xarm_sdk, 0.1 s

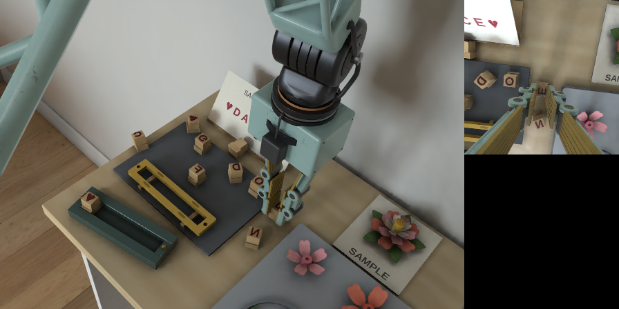R 781 131 41, 0 0 -100, -2 -100 0, 19. Camera 343 -109 727, 51 41 -76, 68 -73 7
arm.set_servo_cartesian([781.5, 131.0, 40.7, -179.9, 0.1, -1.0])
arm.set_gripper_position(90)

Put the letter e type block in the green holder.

arm.set_servo_cartesian([781.5, 131.0, 54.7, -179.9, 0.1, -1.0])
arm.set_gripper_position(48)
